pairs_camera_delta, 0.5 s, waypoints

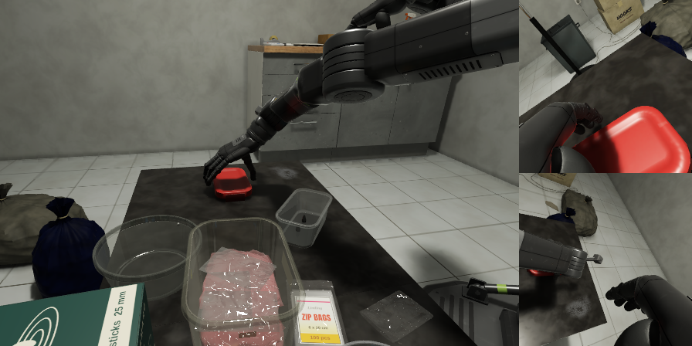R 239 -260 694, -2 92 39, -84 -22 49, 96, tips 15 -12 123, 21 106 124, 4 106 125, -13 107 122, -28 104 102. L -79 14 850, -9 88 47, 97 -2 23, 96, tips 15 16 121, 21 -111 121, 4 -113 121, -12 -112 119, -28 -109 99. Camera 875, 2 -92 -39

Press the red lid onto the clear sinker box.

R: position x=+0 y=+0 z=+0 | L: position x=-1 y=+10 z=+4 rotation rx=+0.1 ry=-0.1 rz=+0.1 thumb thumb_x=+0 thumb_y=-6 thumb_z=+2 index index_x=+0 index_y=+4 index_z=+2 middle middle_x=+0 middle_y=+3 middle_z=+1 ring ring_x=+0 ring_y=+2 ring_z=+1 little little_x=+0 little_y=+2 little_z=+1
